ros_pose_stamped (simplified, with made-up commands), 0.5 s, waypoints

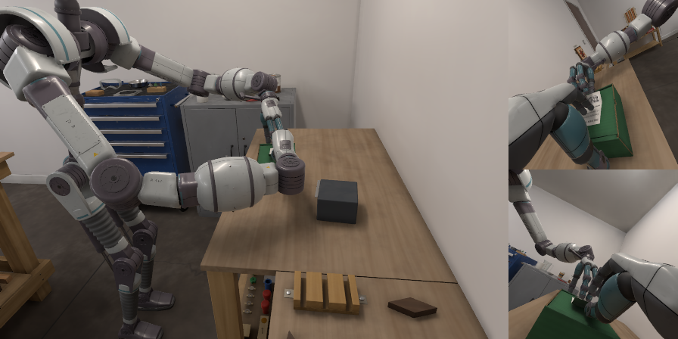R 718 -77 117, -7 82 -57, 4 57 82, 23, tips 21 36 154, 30 79 155, 6 80 154. L 692 51 97, 7 -21 -98, -31 92 -22, 103, tips 21 4 153, 30 -120 155, 5 -119 155. Base. Camera 732 -1095 559, -9 89 -45, 100 7 -6
right_pose: {position: {x: 0.7183, y: -0.0772, z: 0.1170}, orientation: {x: -0.002, y: -0.886, z: -0.463, w: 0.041}}
right_gripper: {position: 0.0226}
right_thumb: {thumb_x: 0.0213, thumb_y: 0.0363, thumb_z: 0.1537}
right_index: {index_x: 0.0297, index_y: 0.0791, index_z: 0.1546}
right_middle: {middle_x: 0.0061, middle_y: 0.0796, middle_z: 0.1541}
left_pose: {position: {x: 0.6922, y: 0.0508, z: 0.0966}, orientation: {x: -0.162, y: 0.981, z: -0.110, w: 0.017}}
left_gripper: {position: 0.1030}
left_thumb: {thumb_x: 0.0209, thumb_y: 0.0037, thumb_z: 0.1532}
left_index: {index_x: 0.0302, index_y: -0.1200, index_z: 0.1548}
left_middle: {middle_x: 0.0055, middle_y: -0.1194, middle_z: 0.1547}
base: {forward: 0.0000, left: 0.0000, turn_left: 0.000}

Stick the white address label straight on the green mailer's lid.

right_pose: {position: {x: 0.7182, y: -0.0772, z: 0.1168}, orientation: {x: -0.002, y: -0.886, z: -0.463, w: 0.041}}
right_gripper: {position: 0.0225}
right_thumb: {thumb_x: 0.0223, thumb_y: 0.0363, thumb_z: 0.1527}
right_index: {index_x: 0.0297, index_y: 0.0792, index_z: 0.1545}
right_middle: {middle_x: 0.0061, middle_y: 0.0797, middle_z: 0.1541}
left_pose: {position: {x: 0.6956, y: 0.0402, z: 0.0840}, orientation: {x: -0.134, y: 0.987, z: -0.086, w: 0.012}}
left_gripper: {position: 0.1164}
left_thumb: {thumb_x: 0.0215, thumb_y: 0.0105, thumb_z: 0.1532}
left_index: {index_x: 0.0302, index_y: -0.1266, index_z: 0.1548}
left_middle: {middle_x: 0.0054, middle_y: -0.1265, middle_z: 0.1547}
